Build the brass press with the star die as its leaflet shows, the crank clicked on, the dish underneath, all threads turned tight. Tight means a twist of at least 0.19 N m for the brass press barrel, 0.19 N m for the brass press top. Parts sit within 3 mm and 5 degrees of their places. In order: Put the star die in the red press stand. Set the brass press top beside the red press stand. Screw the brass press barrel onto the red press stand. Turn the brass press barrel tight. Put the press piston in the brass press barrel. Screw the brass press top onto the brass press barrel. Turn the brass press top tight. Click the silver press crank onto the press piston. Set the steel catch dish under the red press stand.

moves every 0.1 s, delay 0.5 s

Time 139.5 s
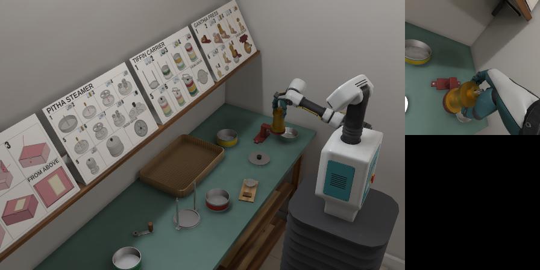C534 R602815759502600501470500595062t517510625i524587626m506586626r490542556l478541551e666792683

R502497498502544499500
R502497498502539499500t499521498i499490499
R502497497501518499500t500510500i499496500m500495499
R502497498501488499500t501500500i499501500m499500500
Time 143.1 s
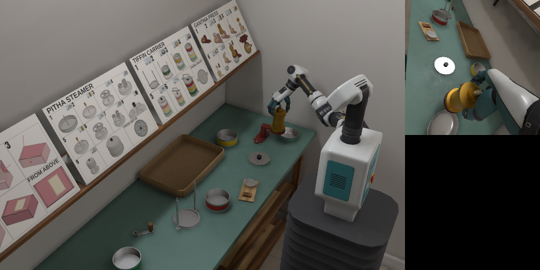C534 R602815760502600502403502477064t514509624i524587625m506587625r490540566l479539559e647777692

R501498497501539502500
R500498497501538501500r500501497l500501498
R500498497501541501500
R500498498501547501500
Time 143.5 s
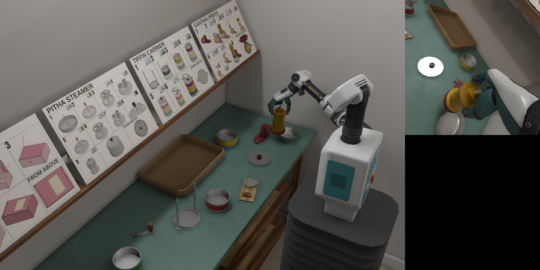C534 R602815760502600501401502515061t514510625i524587625m506586625r490540562l479540555e664780689

R500498498501551501500t503520498r500501498l500501499
R500498499502553501500
R501498499502555501500
R501498499502556500500t500521497i498487499r499502499
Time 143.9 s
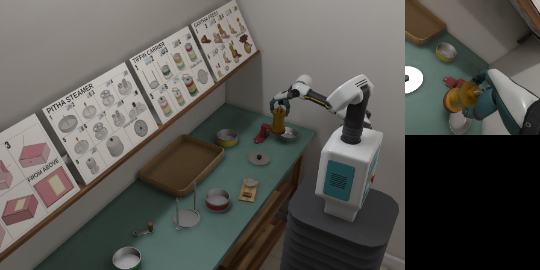C534 R602815759503600501424501565061t515510624i524587625m506587626r490540559l479540553e676779686

R500498499502556500500
R500498498502555500500
R501497498502551499500
R501497498502544499500
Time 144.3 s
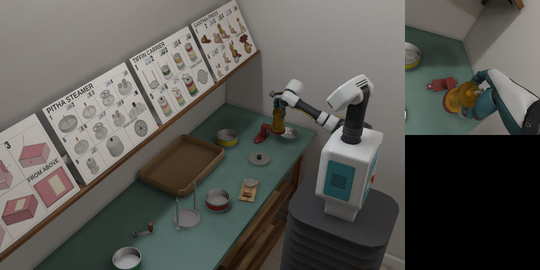C534 R602815759502600500487500599061t517510624i525586625m506586626r490542556l478541552e659796682

R501497498502539499500
R502497498502521499500t501512500i499495500m500495499
R502497498501491499500t501500500i500501500m500499500
R502497498500469499500t501498500i500502500m500502500
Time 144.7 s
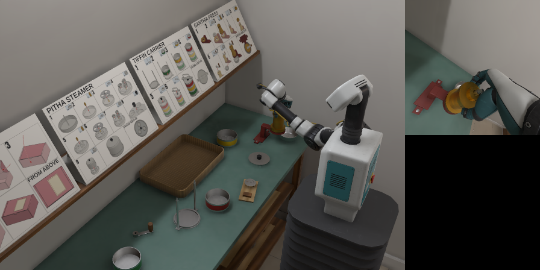C534 R602815759500600500565500576061t516508624i524585625m506584625r490543556l478542551e628798678

R502498499500458499500t500496500i500504500m500504500
R501499499500450499500t499493500i500508500m500509500r500499502l500500502
R500499499499446499500t498493500i500506500m500507500r501496503l500498504
R500498499499445499500t498496500i500503500r500499505l500499503
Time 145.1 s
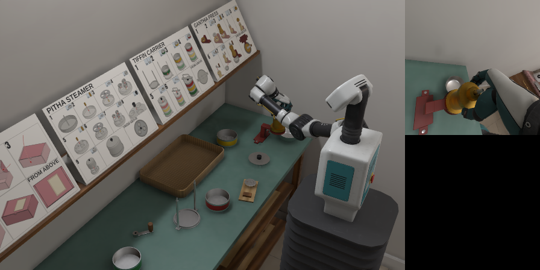C534 R602815759501600501594498534062t515508624i524585625m506585626r490543556l478542551e614786680

R500498499499445500500t499500500r500499503l501498505
R499498498499444500500r500501505
R498497497499445500500t500502500l501499504
R499497497498449500500
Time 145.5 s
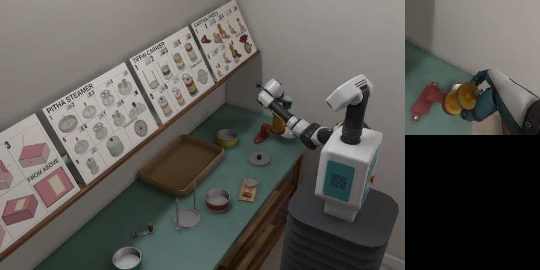C534 R602815759502600501561498580071t517503624i524590625m506589626r490543556l478542552e630799678

R499497498498454501500r500500502
R499497500498458501500
R499497500499461501500
R500498500499462501500r500499501
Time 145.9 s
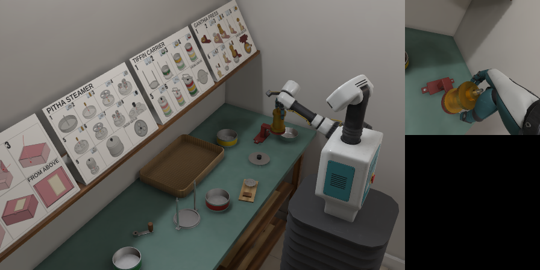C534 R603816760503600502483499598078t515500624i524593625m506593626r490541562l478539557e661795682

R501498500499462500500
R500498500499460500500
R499498498499465500500
R498499497500475499500
